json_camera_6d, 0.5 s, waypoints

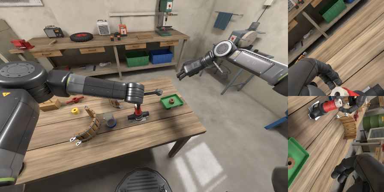R 260 -121 605, 4 19 98, -97 22 -1, 50, tips 15 14 124, 24 79 125, 6 79 125, -10 40 66, -22 39 60. L -36 52 567, 1 70 72, 17 71 -69, 35, tips 15 -22 124, 24 -71 125, 6 -72 126, -10 -40 66, -21 -39 59. Base. Head -4 42. Camera 585, 0 -70 -71
{"right": {"position": [0.260, -0.121, 0.605], "rotation": [0.220, 0.956, -0.195, -0.975, 0.223, -0.009], "gripper": 0.050, "thumb": [0.015, 0.014, 0.124], "index": [0.024, 0.079, 0.125], "middle": [0.006, 0.079, 0.125], "ring": [-0.010, 0.040, 0.066], "little": [-0.022, 0.039, 0.060]}, "left": {"position": [-0.036, 0.052, 0.567], "rotation": [0.985, -0.127, 0.113, 0.170, 0.706, -0.687], "gripper": 0.035, "thumb": [0.015, -0.022, 0.124], "index": [0.024, -0.071, 0.125], "middle": [0.006, -0.072, 0.126], "ring": [-0.010, -0.040, 0.066], "little": [-0.021, -0.039, 0.059]}, "base": [0.000, 0.000, 0.000], "head": [-0.077, 0.739]}

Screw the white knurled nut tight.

{"right": {"position": [0.259, -0.121, 0.605], "rotation": [0.220, 0.956, -0.195, -0.975, 0.223, -0.009], "gripper": 0.050, "thumb": [0.015, 0.014, 0.124], "index": [0.024, 0.079, 0.125], "middle": [0.006, 0.079, 0.125], "ring": [-0.010, 0.040, 0.066], "little": [-0.021, 0.039, 0.059]}, "left": {"position": [-0.036, 0.052, 0.567], "rotation": [0.285, -0.685, 0.670, 0.958, 0.206, -0.197], "gripper": 0.035, "thumb": [0.015, -0.022, 0.124], "index": [0.024, -0.072, 0.125], "middle": [0.006, -0.071, 0.126], "ring": [-0.010, -0.040, 0.066], "little": [-0.021, -0.039, 0.059]}, "base": [0.000, 0.000, 0.000], "head": [-0.077, 0.739]}
